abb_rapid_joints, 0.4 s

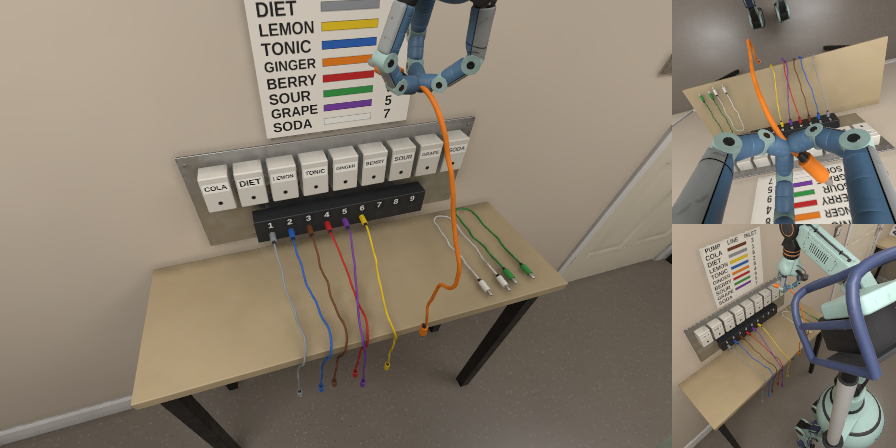R joints -1 -6 67 0 105 -45, 359 5 1382, 8 1 -100, 69 72 7, 0, tips 0 0 131, 10 6 131, -8 5 131. Torso joints 262. Base. Camera 52 187 1515, 69 -20 -69, -28 -96 0
MoveAbsJ [-0.6,-5.8,67.1,0.4,105.3,-45.2], vmax, fine, tool0;
g_MoveTo 0.0;
Set_thumb [0.0,-0.1,131.1];
Set_index [9.9,5.9,130.8];
Set_middle [-7.9,5.1,130.9];
Set_torso [262.1];
Set_base [0.0,0.0,0.0];

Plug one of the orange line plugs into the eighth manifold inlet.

MoveAbsJ [22.7,-4.7,67.5,5.4,104.2,-51.5], vmax, fine, tool0;
g_MoveTo 14.9;
Set_thumb [0.0,16.5,115.2];
Set_index [-12.2,-7.3,109.4];
Set_middle [13.7,-8.3,108.0];
